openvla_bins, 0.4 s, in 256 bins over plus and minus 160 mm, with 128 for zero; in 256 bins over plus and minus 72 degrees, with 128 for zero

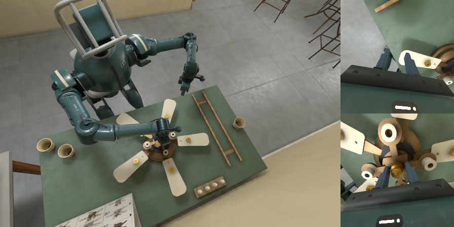R -54 147 892, -11 42 90, 43 83 -34, 41. L 83 -144 999, -11 42 90, -23 87 -44, 40. Base. Camera 1024, 11 -42 -90

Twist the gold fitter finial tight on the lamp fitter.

128 128 128 138 90 47 96 128 128 128 128 128 128 93 128 128 128
